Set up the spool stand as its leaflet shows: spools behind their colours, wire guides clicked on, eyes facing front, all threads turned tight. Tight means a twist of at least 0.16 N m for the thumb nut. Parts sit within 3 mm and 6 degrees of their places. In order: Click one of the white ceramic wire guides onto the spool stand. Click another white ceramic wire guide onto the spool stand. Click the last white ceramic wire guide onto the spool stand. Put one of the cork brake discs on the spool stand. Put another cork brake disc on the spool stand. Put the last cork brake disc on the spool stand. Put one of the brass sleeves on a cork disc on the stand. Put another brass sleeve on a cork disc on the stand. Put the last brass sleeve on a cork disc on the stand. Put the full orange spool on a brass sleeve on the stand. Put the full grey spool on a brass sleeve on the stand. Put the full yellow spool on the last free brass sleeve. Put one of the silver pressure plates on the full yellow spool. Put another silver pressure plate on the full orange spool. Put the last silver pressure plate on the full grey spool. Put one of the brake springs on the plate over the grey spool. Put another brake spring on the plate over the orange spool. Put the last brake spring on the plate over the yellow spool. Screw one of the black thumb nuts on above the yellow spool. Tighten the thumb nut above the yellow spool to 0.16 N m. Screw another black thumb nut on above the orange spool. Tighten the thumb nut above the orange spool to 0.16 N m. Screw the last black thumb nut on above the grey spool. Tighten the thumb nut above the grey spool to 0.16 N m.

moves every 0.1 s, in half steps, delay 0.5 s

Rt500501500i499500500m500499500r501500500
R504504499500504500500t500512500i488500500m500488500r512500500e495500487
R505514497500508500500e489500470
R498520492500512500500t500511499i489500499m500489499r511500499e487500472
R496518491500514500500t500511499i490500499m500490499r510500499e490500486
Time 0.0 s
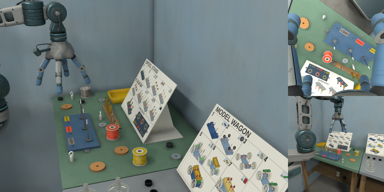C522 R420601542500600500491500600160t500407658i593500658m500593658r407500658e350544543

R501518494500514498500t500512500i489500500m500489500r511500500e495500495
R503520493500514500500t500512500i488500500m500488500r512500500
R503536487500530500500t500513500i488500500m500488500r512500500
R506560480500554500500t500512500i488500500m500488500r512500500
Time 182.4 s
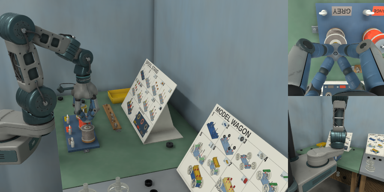C522 R436647559500600500547500588018t500481656i518500656m500518656r481500657e393545514

R500512500
R500512500
R500510500
R500510500
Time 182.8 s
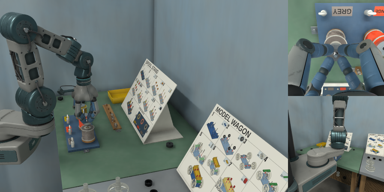C522 R436650559500600500547500588018t500481656i518500656m500518656r481500657e395544515

R500512500
R500512500
R500508500e510500500
hold
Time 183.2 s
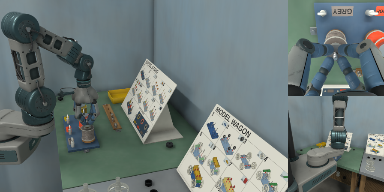C522 R436652559500600500547500588018t500481656i518500656m500518657r481500657e396544517

hold
hold
hold
Rt500503499i495500497m500495497r506500497
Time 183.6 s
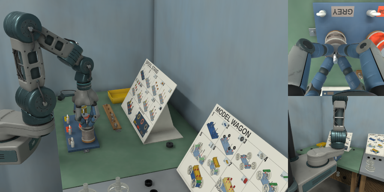C522 R436655559500600500547500588018t500481656i518500656m500518657r481500657e397544518

Rt500499500i501500499m500501499r500500499
Rt500495502i506500501m500507501r495500501
Rt500494501i507500501m500508501r493500501
Rt500495501
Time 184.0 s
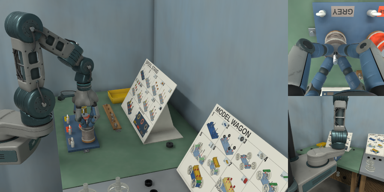C522 R436655559500600500547500588018t500481656i518500656m500518657r481500657e398544518

hold
hold
hold
R500478500e497500480
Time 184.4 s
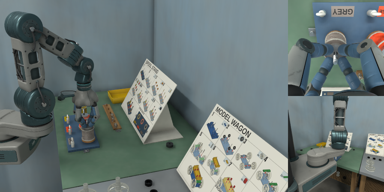C522 R436655559500600500547500588021t500479657i519500656m500519656r481500656e398544518

R500450500e487500462
R505432503500504500500e482500465
R511432514500510500500e488500482
R532458538498524500500
R554492561500540500500
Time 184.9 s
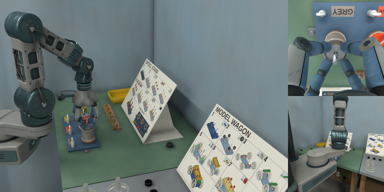C522 R436655559500600500547500588032t500475657i525500657m500526657r474500658e398544518

R569524582500556500500
R575544589500566500500
R575552589500568500500
R575552589502564500500
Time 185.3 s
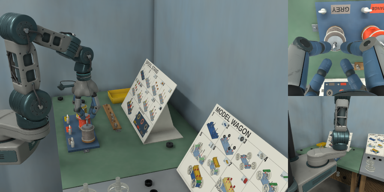C522 R437643560501600500550499587032t500474657i525500657m500526657r474500658e395544511

R560550572501548498500
R540548546501528498500
R520534522501514498500
hold
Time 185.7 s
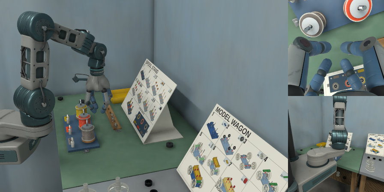C522 R450645575500600499578501563032t500474657i525500657m500526657r474500658e408546529

hold
hold
R500518500500494500500
R500538500500490500500
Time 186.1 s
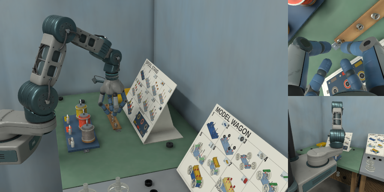C522 R462656590499600499595501532032t500474657i525500657m500526657r474500658e421552546

R500554500500488500500
R502558500500488500500
R500550498
R500536500
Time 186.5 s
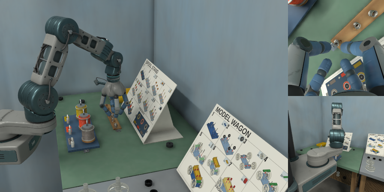C522 R463658591500600500596500530032t500474657i525500657m500526657r474500658e422553548

R500518500
R500506500
hold
hold
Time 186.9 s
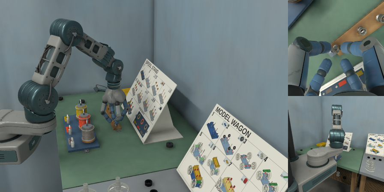C522 R464668591500600499593501537032t500474657i525500657m500526657r474500658e426556552

Rt500506500i495500500m500495500r506500500
Rt500512500i489500500m500489500r512500500
Rt500512500i489500500m500489500r512500500
Rt500506500i493500500m500490500r506500500
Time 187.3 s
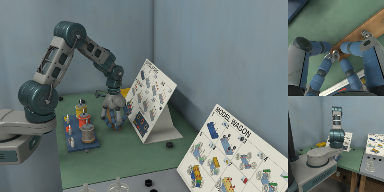C522 R464673591500600499593501538032t500474657i525500657m500526657r474500658e428558554

Rt500504500i495500500m500495500r505500500
Rt500503498i497500498m500497498r504500497
Rt500506496i492500495m500492495r510500495
Rt500509495i487500493m500487492r514500492
R500496500i487500493
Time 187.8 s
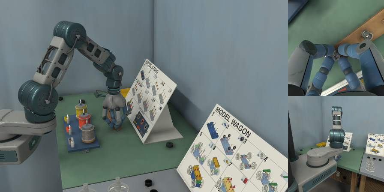C522 R463673591500600500593500538014t500485658i517500657m500517657r484500658e428558554

R500474498500498500500m500487493
R497450495502494500500
R480430476502482500500
R463422455500470500500
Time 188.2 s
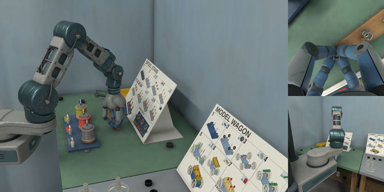C522 R464673591500600500593500538010t500487657i515500657m500516658r486500657e428558554

R448424438500458500500
R440430428500450500500
R435434423500446500500
R434438421500446500500
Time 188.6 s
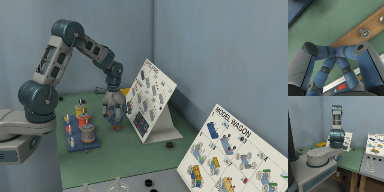C522 R463668591500600500592500540009t500488657i514500657m500515657r486500657e425555551

R435452423500454500500
R439468426499462502500
R454492445499476502500
R474514467499488502500
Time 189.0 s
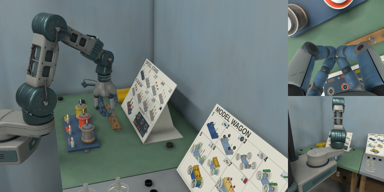C522 R454652579501600501577498564009t500488657i514500657m500515657r486500657e412547534

R489516486
R497506497498498500500
hold
hold
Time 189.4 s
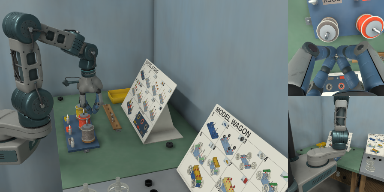C522 R440641563502600502551497586009t500488657i514500657m500515657r486500657e396544513

R500502500t500506496i489500494m500488493r512500493
R498506499t500505497i491500495m500490494r510500494
R497508497t500504498i493500496m500491495r508500496
R500510498t500504499i493500497m500492497
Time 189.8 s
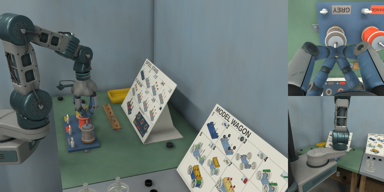C522 R437643559501600502546498589009t500488657i514500657m500515657r486500657e394544510

R500512500t500503499i494501497m500493497r507501497
R500512500
R500510500r506501497
R500510500
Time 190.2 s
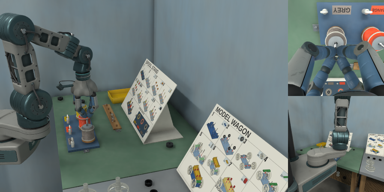C522 R436644559501600501546498589009t500487656i514500657m500515657r486500657e394544510

R500512500i495501497
R500512498m500493497
R500512500i495501498
R500512500e510500500
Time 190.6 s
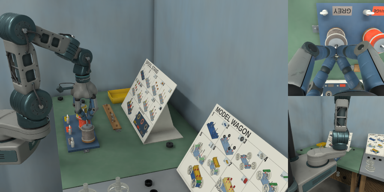C522 R436646558501600501546498589010t500487657i515500657m500515657r486500657e395544511

R500512500t500503499
R500510498
R500510500
R500512500
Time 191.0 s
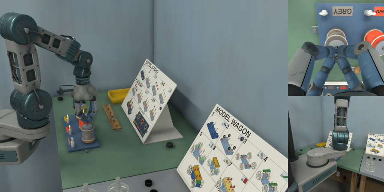C522 R436649558501600501546498589010t500487657i515500657m500515657r486500657e396544512

R500512500
R500510500
R500506500
hold
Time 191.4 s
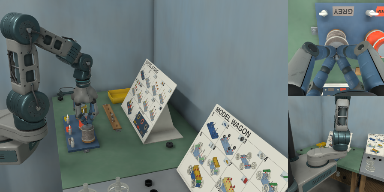C522 R436651558501600501546498589010t500487657i515500657m500515657r486500657e397544513

hold
R500498500
R500496500500500502500r505501498
hold
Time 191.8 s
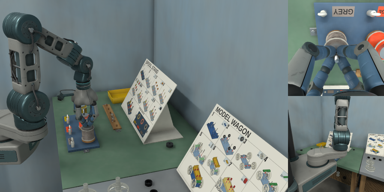C522 R436654558501600501546498589010t500487658i515500657m500515657r486500657e399544514

R502502500
R500504500
hold
hold
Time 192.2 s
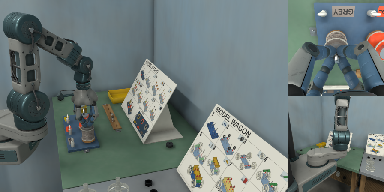C522 R436654558501600501546498589010t500487658i515500657m500515657r486500657e399544514

hold
R500498500500498498500
R500496500500496498500
R500500500
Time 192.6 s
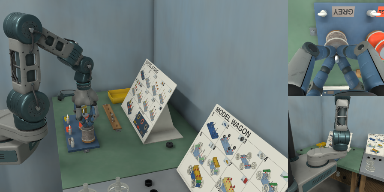C522 R436654558500600502546498589010t500487658i515500657m500515657r486500657e399544514

R500504502
hold
hold
hold
